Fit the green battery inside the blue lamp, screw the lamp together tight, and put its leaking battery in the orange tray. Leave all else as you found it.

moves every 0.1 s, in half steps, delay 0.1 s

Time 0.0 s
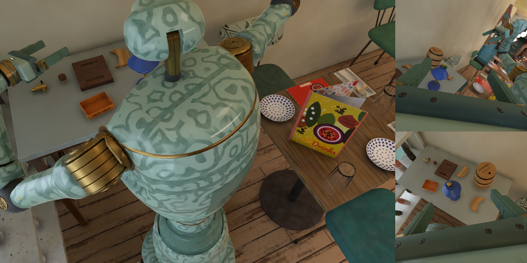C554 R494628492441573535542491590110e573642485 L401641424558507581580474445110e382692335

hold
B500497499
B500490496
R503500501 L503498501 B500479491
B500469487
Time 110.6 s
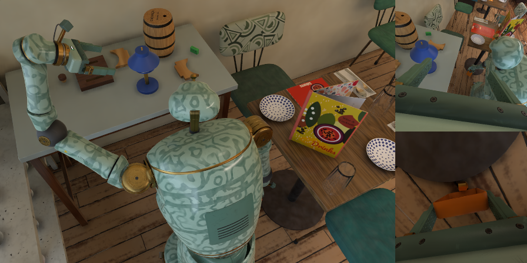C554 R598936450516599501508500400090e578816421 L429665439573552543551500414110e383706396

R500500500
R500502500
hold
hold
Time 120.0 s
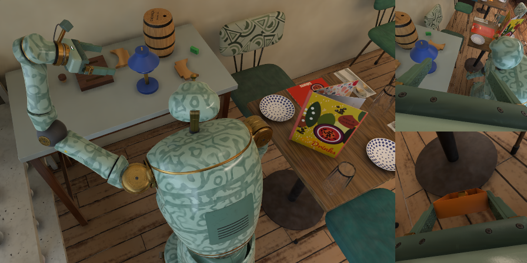C554 R587919443575566505507500400090e559817412 L429665439573552543551500414110e383706396

R485478494501500485500
R490484495501500489500
hold
R499498498
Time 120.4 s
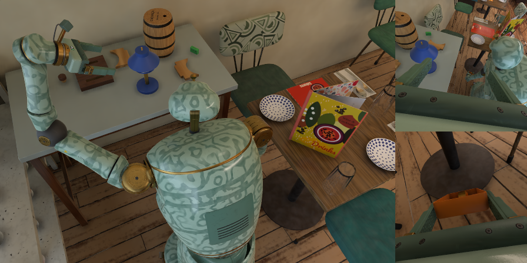C554 R584915442581558506507500400090e555817412 L429665439573552543551500414110e383706396

hold
hold
B498500501
B489501505
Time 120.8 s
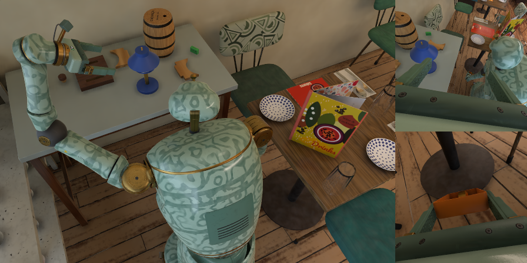C554 R584915442581558506507500400090e554817412 L429665439573552543551500414110e383706396

B476503511
B462505517
B451506521
B443507525
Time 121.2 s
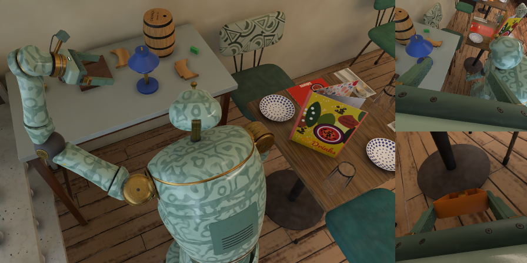C554 R585915433581558509511500401090e556817404 L430665425572552546554500416110e384706384

B438507527
B436507528
B437507528
R500498500 B442507526
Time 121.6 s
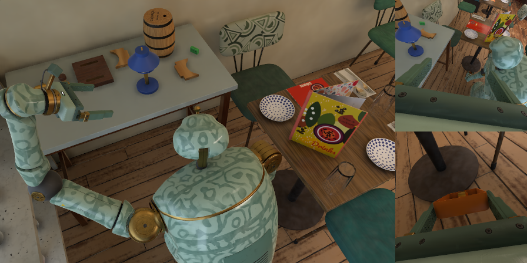C554 R587915413580558515519500402090e560817383 L433665392568552551560500420110e391706349

B450506523
B460505518
B472504512
B485502506
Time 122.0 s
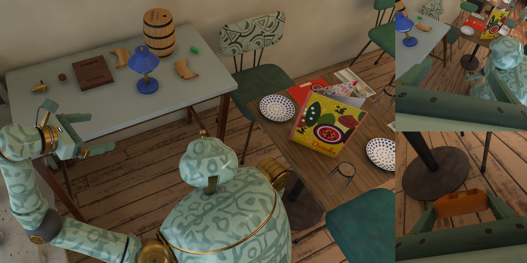C554 R590915398579558520525500403090e565817364 L438665367565552556565501424110e399706319

hold
hold
hold
hold
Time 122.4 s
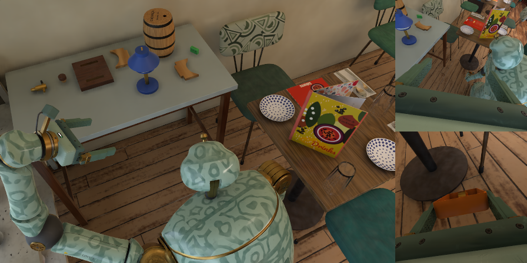C554 R590915396579558520525500403090e566817361 L438665366564552556565500424110e400706315

hold
hold
R496498506500498500500
R492496513502494499500
R484492528504486499500
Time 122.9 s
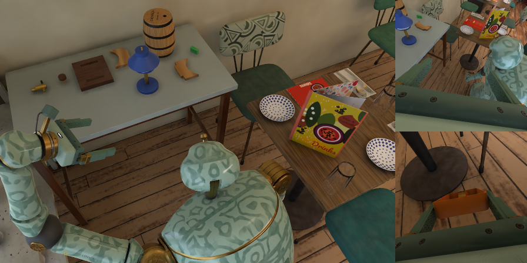C554 R590915397578559521526500403090e566817361 L438665365564552556565500424110e400706315

R475488540506480498500
R466484551508474498500
R459482560509470497500
R454480566509468497500
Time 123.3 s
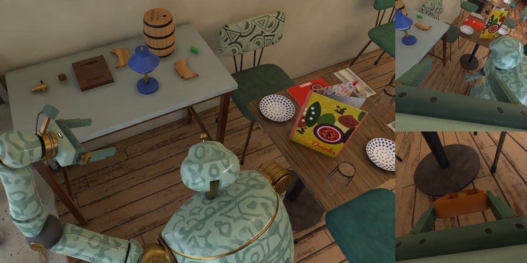C554 R585913404575557533538503408090e566817362 L438665365564552556565500424110e400706315

R450478565512466498500
R448476559512466498500
R445474556511466496500
R443474550511466496500
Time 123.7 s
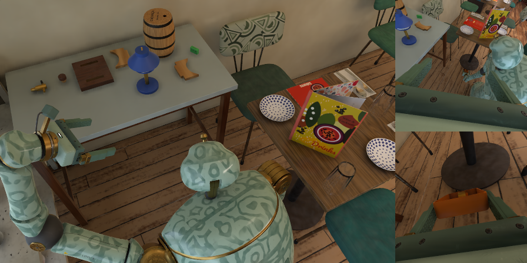C554 R575909418566552554559509420090e566817364 L438665365564552556565500424110e400706315

R442472547511466496500
R438472543511466496500
R437472540511466496500
R435472534511466496500
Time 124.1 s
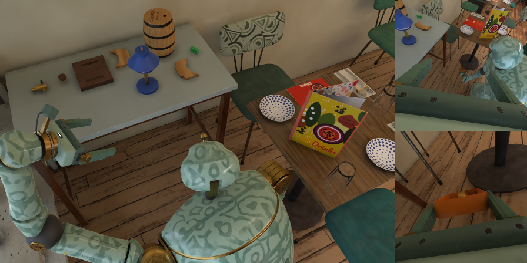C554 R563903428552546572577512437090e567818366 L438665365564552556565500424110e400706315

R433472528514464498500
R432470522514464498500
R432470518512466498500
R433470514512466498500
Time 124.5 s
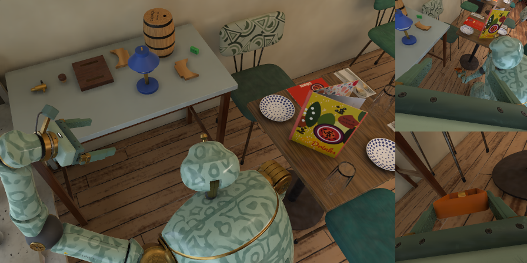C554 R550898434535538585589514457090e568818367 L438665365564552556565500424110e400706315

R432470510512466498500
R430470504512466498500
R430470500512466498500
R432472493512466498500
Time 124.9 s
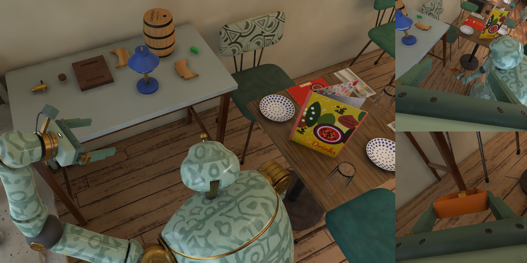C554 R534892437511530595598515484090e569818369 L438665365564552556565500424110e400706315

R431472489513466500500
R432470486513466500500
R434470484513466500500
R434472478513466500500
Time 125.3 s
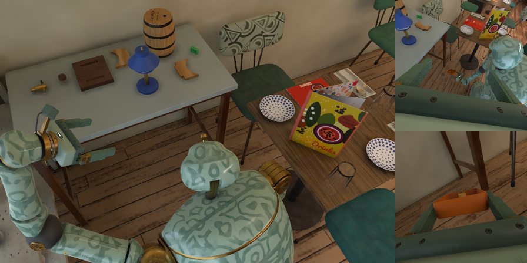C554 R520886435487522597598515510090e571818371 L438665365564552556565500424110e400706315

R434472473511466501500
R438474470511466501500
R437474468511466503500
R438474466511466503500
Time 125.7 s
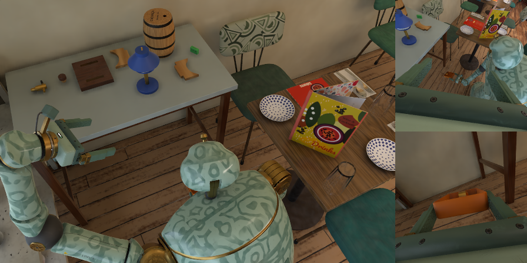C554 R506881430464514592593513535090e572818373 L438665365564552556565500424110e400706315

R439472463509464501500
R441472461509464501500
R443474460509466501500
R443474460509466501500
